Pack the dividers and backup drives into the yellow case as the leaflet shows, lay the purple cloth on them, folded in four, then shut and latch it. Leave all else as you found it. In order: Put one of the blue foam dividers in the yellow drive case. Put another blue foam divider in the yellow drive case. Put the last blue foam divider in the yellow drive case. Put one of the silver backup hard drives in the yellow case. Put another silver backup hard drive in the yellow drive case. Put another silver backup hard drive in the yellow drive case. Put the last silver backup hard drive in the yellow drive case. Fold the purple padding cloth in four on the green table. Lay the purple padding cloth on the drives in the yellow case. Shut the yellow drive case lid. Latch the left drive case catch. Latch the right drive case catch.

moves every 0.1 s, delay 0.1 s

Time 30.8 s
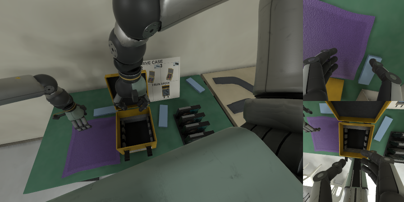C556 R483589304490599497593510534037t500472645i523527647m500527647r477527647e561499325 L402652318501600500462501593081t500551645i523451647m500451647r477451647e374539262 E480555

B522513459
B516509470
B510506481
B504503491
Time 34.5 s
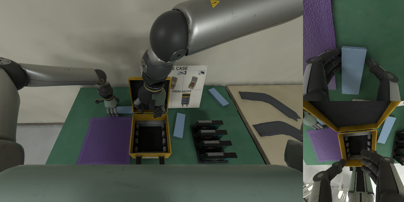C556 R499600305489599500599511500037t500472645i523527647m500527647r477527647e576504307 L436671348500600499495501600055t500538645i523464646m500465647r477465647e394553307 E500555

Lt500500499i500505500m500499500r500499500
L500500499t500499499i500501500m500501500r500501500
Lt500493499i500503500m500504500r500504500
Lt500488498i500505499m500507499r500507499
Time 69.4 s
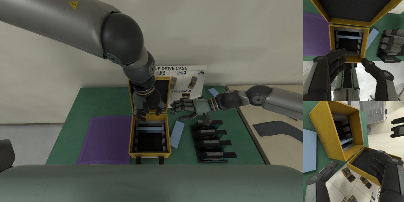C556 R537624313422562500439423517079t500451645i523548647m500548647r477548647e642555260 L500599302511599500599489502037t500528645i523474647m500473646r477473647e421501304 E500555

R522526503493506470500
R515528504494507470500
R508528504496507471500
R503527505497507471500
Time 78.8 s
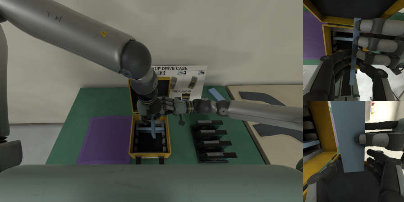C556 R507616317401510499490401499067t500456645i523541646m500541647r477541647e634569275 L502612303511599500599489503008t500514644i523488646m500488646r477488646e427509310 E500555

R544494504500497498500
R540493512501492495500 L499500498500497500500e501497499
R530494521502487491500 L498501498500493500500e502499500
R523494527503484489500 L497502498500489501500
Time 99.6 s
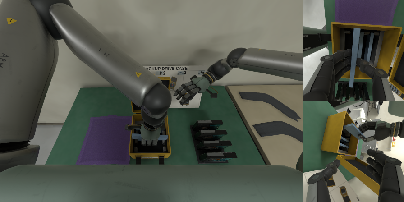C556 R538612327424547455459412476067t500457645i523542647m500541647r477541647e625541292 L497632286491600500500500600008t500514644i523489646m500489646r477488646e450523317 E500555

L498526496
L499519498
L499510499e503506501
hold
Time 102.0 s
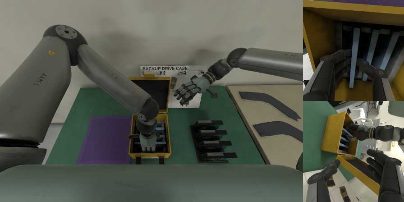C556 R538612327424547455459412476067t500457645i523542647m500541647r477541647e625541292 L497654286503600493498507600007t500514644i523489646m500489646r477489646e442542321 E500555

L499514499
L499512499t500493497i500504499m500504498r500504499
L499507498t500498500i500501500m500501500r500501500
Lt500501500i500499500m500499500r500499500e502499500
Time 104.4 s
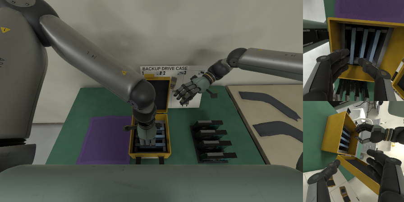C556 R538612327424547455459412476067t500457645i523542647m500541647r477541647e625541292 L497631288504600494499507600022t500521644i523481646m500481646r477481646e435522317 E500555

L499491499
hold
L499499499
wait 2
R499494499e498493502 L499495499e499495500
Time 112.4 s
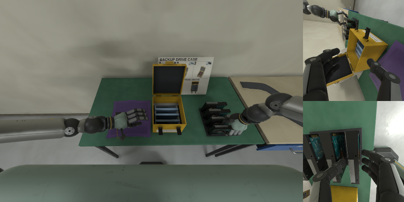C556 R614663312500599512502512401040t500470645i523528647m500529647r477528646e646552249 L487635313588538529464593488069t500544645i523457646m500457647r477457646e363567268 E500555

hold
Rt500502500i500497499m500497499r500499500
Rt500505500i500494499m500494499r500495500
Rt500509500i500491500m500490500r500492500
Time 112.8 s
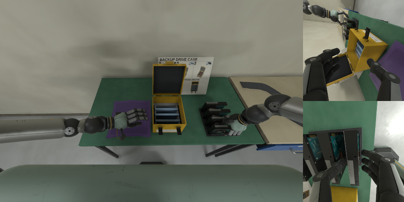C556 R614663312500599512502512401037t500472645i523526646m500526646r477527646e646552249 L487635313588538529464593488069t500544645i523457646m500457647r477457646e363567268 E500555

Rt500511500i500489500m500489500r500490500
Rt500511500i500490500m500490500r500489500
Rt500506498i500498499m500498499r500498499
Rt500515493i500494497m500494497r500495498
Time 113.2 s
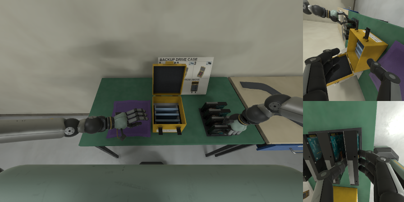C556 R614663312500599512502512401023t500478646i523519647m500519647r477519647e646552249 L487635313588538529464593488069t500544645i523457646m500457647r477457646e363567269 E500555

Rt500525487i500488494m500488494r500490495
R500497499t500525487i500486494m500486494r500488495
R500489499t500526487i500484494m500484494r500485495
R499479499t500525488
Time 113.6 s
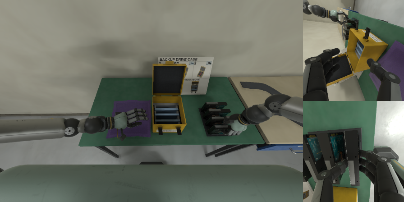C556 R614661311500599512502512401020t500481644i523520646m500519646r477519646e646552248 L487635313588538529464593488069t500544645i523457646m500457647r477457646e363567268 E500555

R496469499
R493460500
R489451499
R484446500500501500500
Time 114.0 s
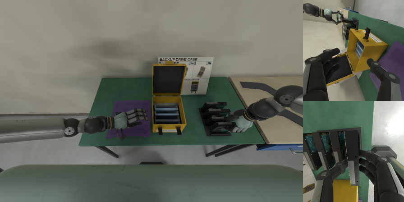C556 R611646312500599512502512401020t500481644i523519646m500519646r477519646e646551243 L487635313588538529464593488069t500544645i523457646m500457647r477457646e363567268 E500555

R478447502
R472452506500500500500
R462463515501500500500
R454479522502500500500
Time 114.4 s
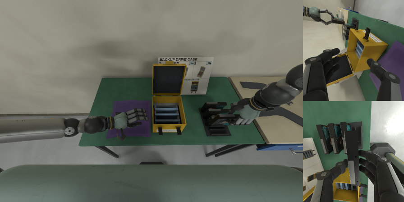C556 R600626315500599513501513401020t500481644i523519646m500519646r477519646e645546251 L487635313588538529464593488069t500544645i523457646m500457647r477457646e363567269 E500555

R448490526502500500500
R447496526502500500500e477476558
R448497526502500500500e471473557
R450496525502500500500e467477553
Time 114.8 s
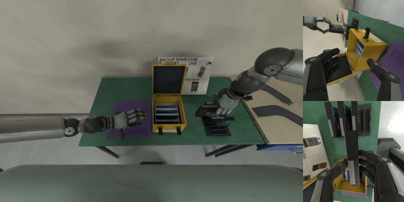C556 R578624326500599515501515401020t500481644i523519646m500519646r477519646e635536275 L487635313588538529464593488069t500544645i523457646m500457647r477457646e364567268 E500555

R449496526503500501500e463483550
R448497526e461488547
R450497526502500501500e458492543
R450497525503500500500e457494539
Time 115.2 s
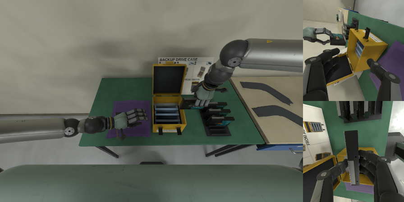C556 R556624338500598517501517402020t500481644i523519646m500519646r477519646e619530296 L487635313588538529464593488069t500544645i523457646m500457647r477457646e364567268 E500555

R449497525503500500500e454495536
R451497524502500501500e453497531
R455499523502500501500
R461503520
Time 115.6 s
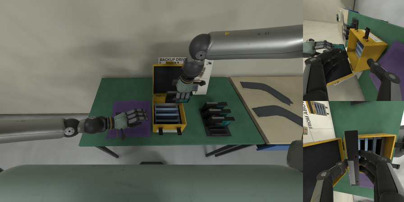C556 R535624349500598520501520402020t500481644i523519646m500519646r477519646e599528310 L488635313588537529465593488069t500544645i523457646m500457647r477457646e364567268 E500555

R476515512502500500500
R490525505
R499532500
R502530499
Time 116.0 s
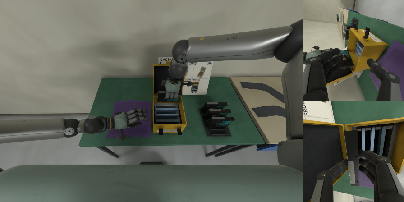C556 R528637353500598521501521402020t500481644i523519646m500519646r477519646e591535315 L488635313588537529465593488069t500544645i523457646m500457647r477457646e364567268 E500555

R503526498
R501519498
R501510498
hold
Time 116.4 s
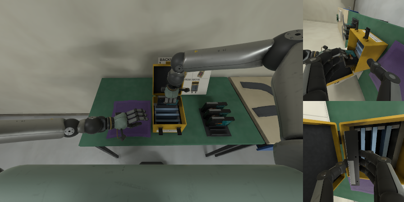C556 R528644353500598521501521402020t500481644i523519646m500519646r477519646e590541316 L488635313588537529465593488069t500544645i523457646m500457647r477457646e364567268 E500555

hold
hold
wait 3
R502498499t500524489r500484494
hold
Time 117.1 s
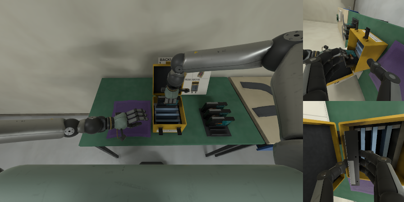C556 R528644353500598522501522402020t500481644i523519646m500519646r477519646e590541316 L488635313588537529465593488069t500544645i523457646m500457647r477457646e364567268 E500555

hold
hold
R499500499497500500500
R498503500495500500500
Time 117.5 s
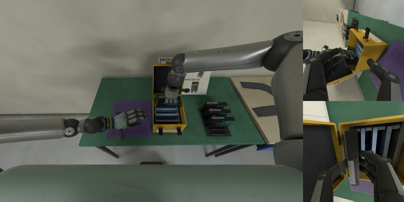C556 R528645353500598520501520402020t500481644i523519646m500519646r477519646e590541316 L487635313588537529465593488069t500544645i523457646m500457647r477457646e364567268 E500555

R498506500495500501500
R499506500496500501500
R500505498
R501504497
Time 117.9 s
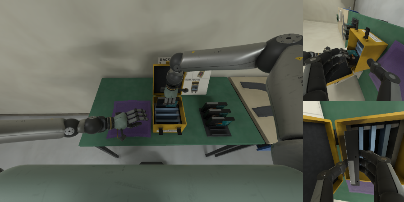C556 R528648353499599514501514401020t500481644i523519646m500519646r477519646e588543317 L488635313588537529465593488069t500544645i523457646m500457647r477457646e364567268 E500555

R501503496
R501503496
R501504497
R501507499
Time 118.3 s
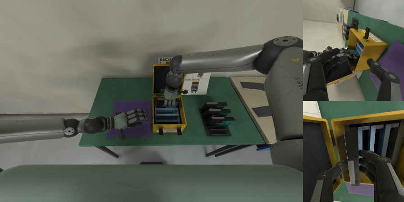C556 R528650352499599514501514401020t500481644i523519646m500519646r477519646e588545317 L488635313588537529465593488069t500544645i523457646m500457647r477457646e364567268 E500555

R500511499
R500513499
R500513499502500500500
R501512499503500500500
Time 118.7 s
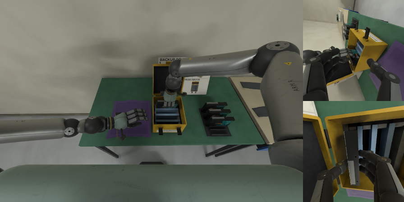C556 R528657352500599515501515401020t500481644i523519646m500519646r477519646e587549317 L488635313588537529465593488069t500544645i523457646m500457647r477457646e364567268 E500555

R501511499505500500500
R501511498506500500500
R501510498506500500500
R501509498506500500500
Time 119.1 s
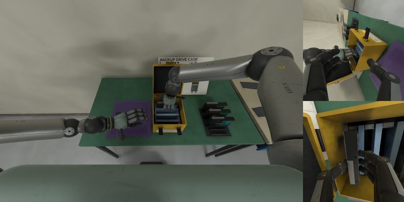C556 R528662353500597522501522403020t500480645i523519646m500518646r477518646e588552317 L488635313588537529465593488069t500544645i523457646m500457647r477457646e364567268 E500555

hold
R500501499t500526488i500486496m500486496r500486495
hold
hold
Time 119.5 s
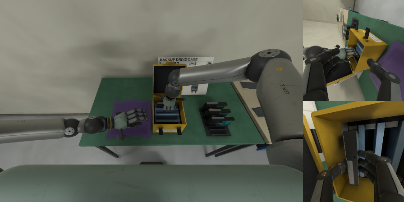C556 R527663353500597525500525403021t500480645i523518646m500518646r477518645e588553318 L488635313588537529465593488069t500544645i523457646m500457647r477457646e364567268 E500555

Rt500521491i500490497m500490497r500490496
Rt500507498i500497499m500496499r500496499
Rt500499500i500501500m500501500r500501500
hold
Rt500500499i500501500m500501500r500501500
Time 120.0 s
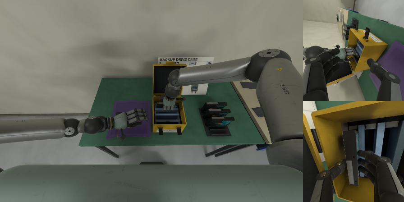C556 R527663353500597525500525403024t500477645i523519646m500519646r477519645e588553317 L488635313588537529465593488069t500544645i523457646m500457647r477457646e364567268 E500555

R501500499i500501500m500501500r500501500
Rt500499499i500503500m500503500r500503500
R501498499
R501492498t500498500
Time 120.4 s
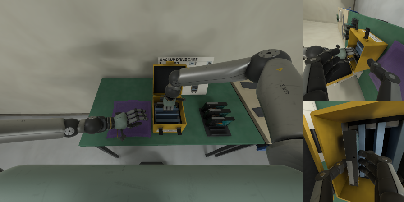C556 R528663353500597525500525403027t500476645i523521646m500521646r477521645e588553317 L488635313588537529465593488069t500544645i523457646m500457647r477457646e364567268 E500555

R501483497i500499500r500499500
R501474496i500499500m500499500r500499500
R504468496t500498500i500501500m500501500r500501500
R518469497498500500500t500495500i500505500m500505500r500506500
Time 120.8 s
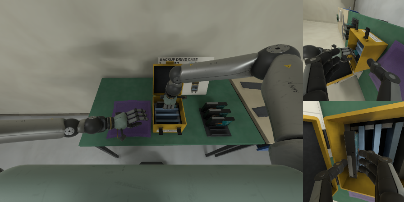C556 R528653352500597526500526403029t500475645i523521646m500522646r477521645e591547316 L488635313588537529465593488069t500544645i523457646m500457647r477457646e364567268 E500555

R536475498497500500500i500506501r500506501
R551485500495500500500i500505501m500505501r500505501
R560493502494500500500e538491478
R562497502492500500500
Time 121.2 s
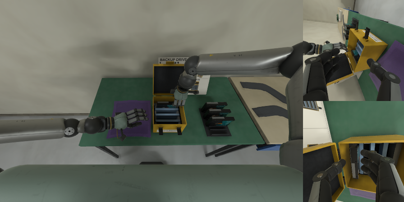C556 R548646352500598519501519402039t500471645i523527647m500527647r477527646e606542308 L488636313588537529465593488069t500544645i523457646m500457647r477457646e364567268 E500555

R561498502490500500500i500501500
R562500503488500499500
R559502504487499499500
R560502504487500500500
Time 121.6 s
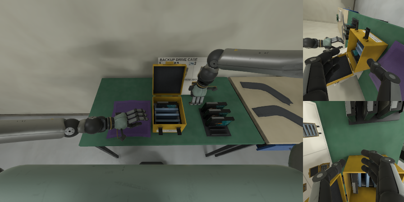C556 R574647354500600502502502400040t500470645i523528647m500528647r477527646e616542301 L487636313588537529464593488069t500544645i523457646m500457647r477457646e364567268 E500555

R559501503489500500500e502498498
R560501501492500500500e502498498
R559500501494500499500
R555501501495500499500
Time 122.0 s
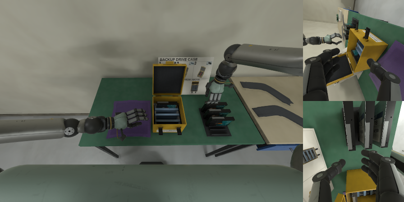C556 R601647355500599489502489401040t500470645i523528647m500528647r477527646e617541299 L487635313588537529464593488069t500544645i523457646m500457647r477457646e364567268 E500555

R545503501496500500500
R527509500
R510514500
R501510499
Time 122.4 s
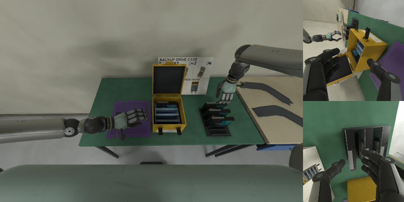C556 R614652356499599485502485401040t500470645i523528647m500528647r477527646e616545301 L487636313588538529464593488069t500544645i523457646m500457647r477457646e363567268 E500555

hold
hold
hold
hold
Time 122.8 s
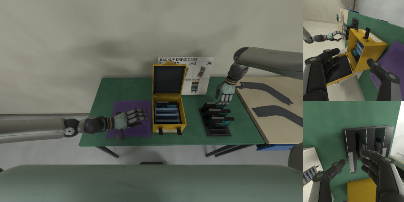C556 R614652356500599485502485401040t500470645i523528647m500528647r477527646e616545301 L487636313588538529464593488069t500544645i523457646m500457647r477457646e364567268 E500555

hold
R499500499
hold
R499499499
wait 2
R501505498500500499500
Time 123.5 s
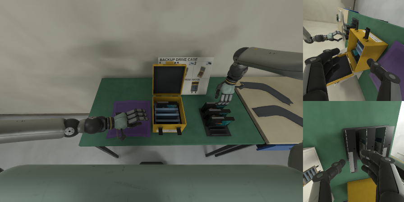C556 R613652356500599485502485401040t500470645i523528647m500528647r477527646e616545301 L487636313588538529464593488069t500544645i523457646m500457647r477457646e364567268 E500555

R502513497499500499500
R502518496
R501519497
R500518498
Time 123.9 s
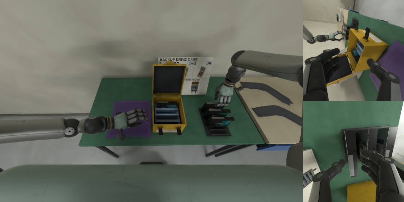C556 R614658355501599484501484401040t500470645i523528647m500528647r477527646e615550302 L487636313588538529464593488069t500544645i523457646m500457647r477457646e364567268 E500555

R499513499e495513503
R500507499e497511502
hold
R500499498500501500500
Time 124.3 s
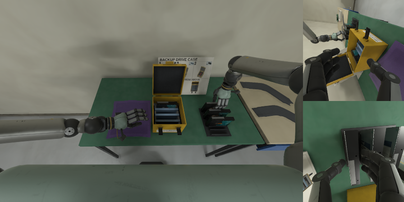C556 R614663355501599484502484401040t500470645i523528647m500528647r477527646e614553303 L487635313588538529464593488069t500544645i523457646m500457647r477457646e364567268 E500555

R499498499t500501500i500498500m500498500r500499500
Rt500505500i500495500m500494500r500495500
Rt500508500i500491500m500491500r500492500
Rt500511500i500489500m500489500r500489500
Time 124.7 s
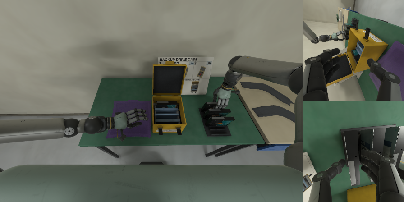C556 R614663355500599484501484401034t500472645i523525647m500525647r477525646e614553303 L487635313588538529464593488069t500544645i523457646m500457647r477457646e364567268 E500555

Rt500512500i500489500m500494500r500490500
Rt500505500i500495500m500494500r500495500
Rt500505498i500498499m500496498r500498499
Rt500516493i500492496m500490496r500492496
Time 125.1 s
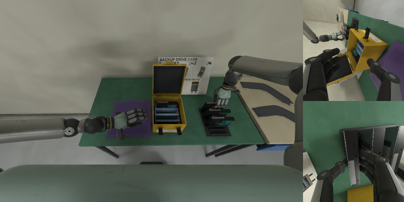C556 R614663355500599484501484401022t500478646i523518648m500519648r477519647e614553303 L487635313588537529464593488069t500544645i523457646m500457647r477457646e364567268 E500555

Rt500526487i500487494m500486494r500487494
Rt500527486i500486494m500485494r500486494
R500498499t500528486i500485494m500484494r500485495
R500490498t500527487
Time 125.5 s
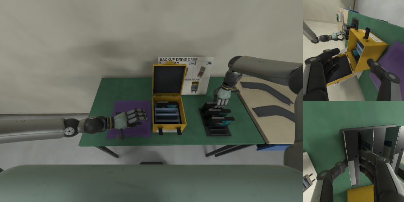C556 R614663355500599484501484401020t500480644i523518646m500518647r477518646e614553303 L487635313588538529464593488069t500544645i523457646m500457647r477457646e363567268 E500555

R499480498
R497470499
R495461499
R490454498
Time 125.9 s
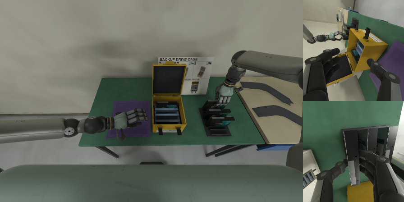C556 R613650355500599484501484401020t500480644i523518646m500518647r477518646e616547300 L487635313588538529464593488069t500544645i523457646m500457647r477457646e363567268 E500555

R485449498
R480448497e497468498
R474450496e493463499
R465462490e492470500
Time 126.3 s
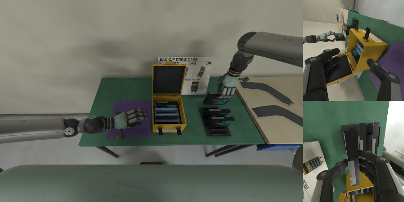C556 R603629354500599484501484401020t500480644i523518646m500518647r477518646e617533298 L487635313588538529464593488069t500544645i523457646m500457647r477457646e363567268 E500555

R456474484498500500500e491476501
R452488480e490485504
R450495479498500500500e489491506
R449499478e489497508
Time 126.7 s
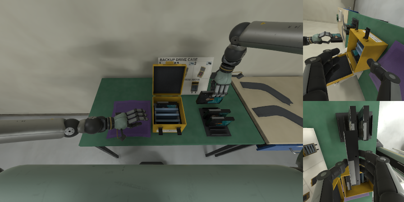C556 R585625347501598482501482402020t500480644i523518646m500518647r477518646e614526298 L487635313588538529464593488069t500544645i523457646m500457647r477457646e364567268 E500555

R449498479498501501500e488499510 L500499499
R448498478e482494512
R450498479498500500500e478491513
R449498478498500500500e477494514
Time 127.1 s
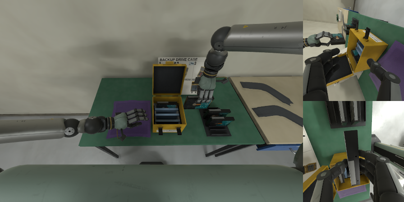C556 R563625337501598479500479402020t500480644i523518646m500518647r477518646e608523302 L487636313588538529464593488069t500544645i523457646m500457647r477457646e364567268 E500555

R448498479e477499515
R448498478498500501500e474501516
R450498479498500501500e472503516
R452499479498501501500e472504515
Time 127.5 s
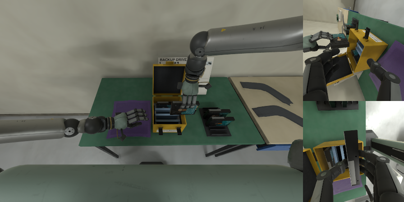C556 R541625328501597477500477403020t500480644i523518646m500518647r477518646e597523309 L488636313588537529464593488069t500544645i523457646m500457647r477457646e364567268 E500555

R457502481e473506514
R471512487e479510512
R485522492e485515510
R496523497
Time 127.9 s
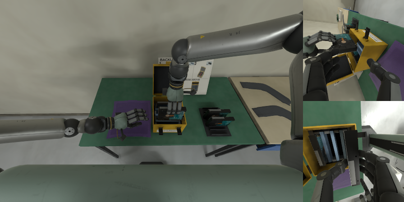C556 R527631322501597475499475403020t500480644i523518646m500518647r477518646e589528314 L488636313588537529465593488069t500544645i523457646m500457647r477457646e364567268 E500555

R501518499
R502509499
hold
hold
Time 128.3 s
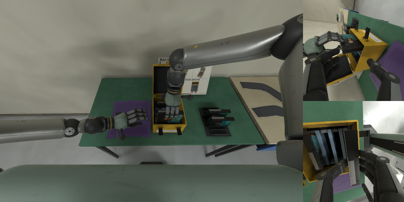C556 R527636322500597475499475403020t500480644i523518646m500518647r477518646e587531315 L488636313588537529464593488069t500544645i523457646m500457647r477457646e364567268 E500555

hold
hold
hold
R502498500
hold
